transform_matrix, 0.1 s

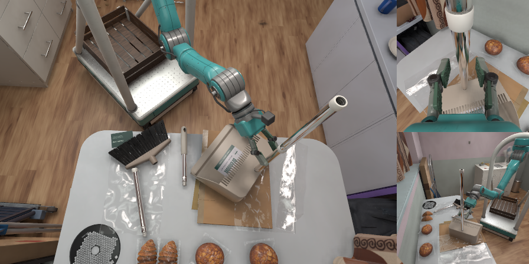R 1121 -205 247, 89 -8 -44, -9 -100 0, 44. Camera 1095 -510 856, -25 31 -92, 69 72 6
matrix: 0.440 -0.089 0.894 1.121 -0.039 -0.996 -0.080 -0.205 0.897 0.000 -0.442 0.247; gripper: 0.044

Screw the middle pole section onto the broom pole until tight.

matrix: 0.442 -0.055 0.895 1.113 -0.024 -0.998 -0.049 -0.206 0.897 0.000 -0.443 0.258
